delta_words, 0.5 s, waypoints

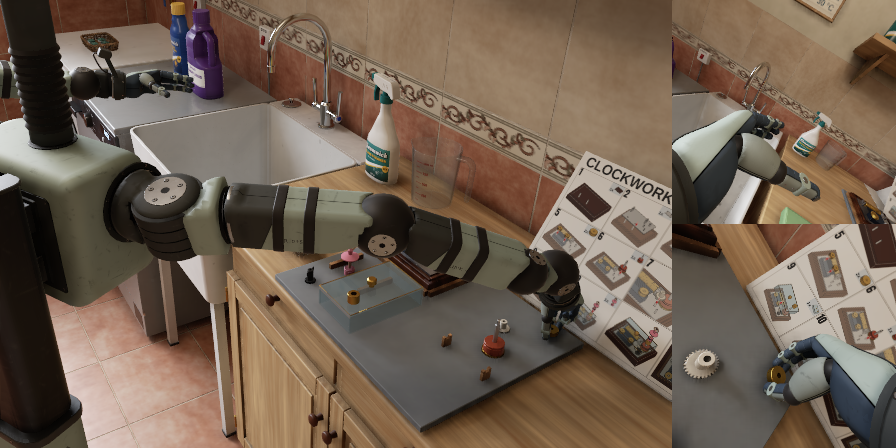R 404 735 900, -1 100 0, 65 0 76, 22, tips 12 20 105, 20 54 106, 5 55 106, -8 34 55. L -340 490 1414, 93 15 -33, -33 0 -94, 81, tips 13 10 103, 18 -89 104, 3 -89 105, -11 -90 102. Base. Camera 761, 2 51 86, 100 -3 0

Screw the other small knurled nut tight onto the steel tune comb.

R right 0 close 18t501509498i499496499m500496499r500500499 L right 0 tipaway 0 B500500500
